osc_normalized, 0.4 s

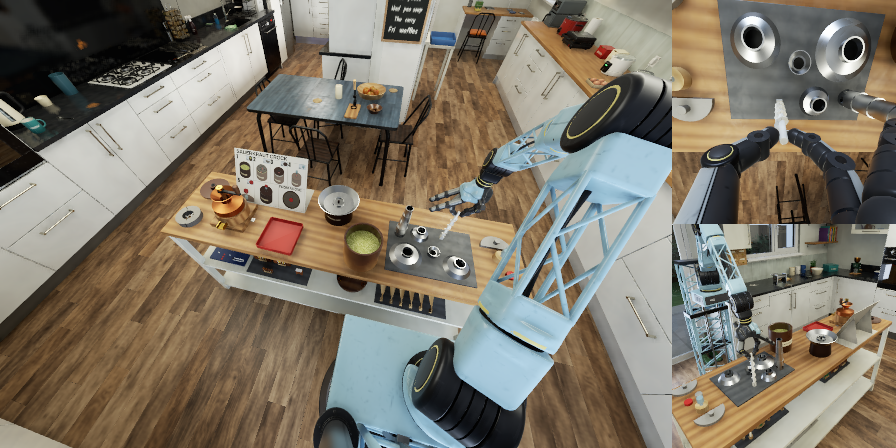R 758 -166 223, 0 7 -100, 0 100 7, 9, tips 0 -18 176, 30 125 157, 0 14 179, -30 124 157. Base. Camera 12 220 994, 58 14 -80, 23 -97 0

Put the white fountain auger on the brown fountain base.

[0.001, -0.001, 0.035, 0.000, 0.000, 0.000, 1.00, 0.000, 0.073, -0.031, 0.000, -0.066, 0.058, 0.000, -0.114, -0.053, 0.000, -0.065, 0.054, 0.000, 0.000, 0.000]
